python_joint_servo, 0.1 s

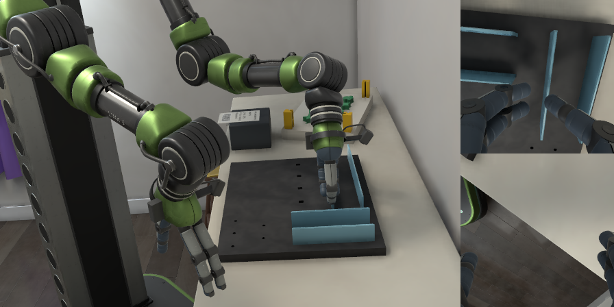R joints -8 58 18 6 -115 9, 666 -124 114, 0 0 -100, 100 0 0, 126, tips 0 -75 146, 12 74 147, -12 74 147. L joints 6 22 77 30 -73 128, 654 231 86, 0 2 -100, 73 -68 -1, 15, tips 0 17 145, 12 -15 147, -12 -15 146. Torso joints 684. Base. Camera 1334 -499 656, -73 53 -42, 63 77 -11
right.servo_j([-0.147, 1.013, 0.310, 0.104, -2.014, 0.158])
right.gripper.move(0.126)
right.move_thumb(0.000, -0.075, 0.146)
right.move_index(0.012, 0.074, 0.147)
right.move_middle(-0.012, 0.074, 0.147)
left.servo_j([0.106, 0.386, 1.350, 0.519, -1.272, 2.240])
left.gripper.move(0.015)
left.move_thumb(0.000, 0.017, 0.145)
left.move_index(0.012, -0.015, 0.147)
left.move_middle(-0.012, -0.015, 0.146)
torso.move(0.684)
base.move(0.000, 0.000, 0.000)

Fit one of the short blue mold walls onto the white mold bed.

right.servo_j([-0.147, 1.010, 0.317, 0.104, -2.018, 0.158])
left.servo_j([0.090, 0.404, 1.294, 0.529, -1.229, 2.242])
left.move_index(0.012, -0.016, 0.147)
left.move_middle(-0.012, -0.016, 0.147)
